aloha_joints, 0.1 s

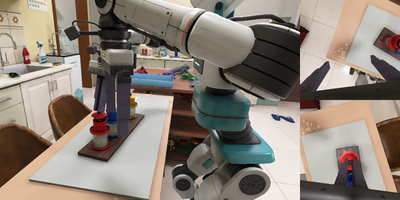R joints 105 -11 -99 57 -73 74 7, 512 163 182, 13 23 -97, 87 -50 0, 12. L joints 118 70 -96 105 -75 107 -118, 400 371 245, 0 0 -100, 42 -91 0, 128. Torso joints 282. Base. Camera 300 789 439, 4 -95 -32, -100 -6 4
[2.060, 1.228, -1.681, 1.841, -1.315, 1.865, -2.063, 1.00, 1.838, -0.190, -1.725, 0.994, -1.269, 1.284, 0.117, 0.10, 0.282, 0.000, 0.000, 0.000]

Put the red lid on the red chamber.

[2.060, 1.227, -1.681, 1.841, -1.315, 1.865, -2.063, 1.00, 1.831, -0.183, -1.731, 1.007, -1.275, 1.275, 0.123, 0.07, 0.282, 0.000, 0.000, 0.000]
